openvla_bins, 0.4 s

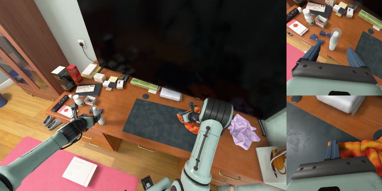R 289 141 907, -29 -1 96, 91 -31 27, 0. L -302 120 679, -6 -11 99, 100 -6 5, 85. Camera 804, 0 -65 -76

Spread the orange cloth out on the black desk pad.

87 115 139 129 126 125 0 128 128 128 128 128 128 230
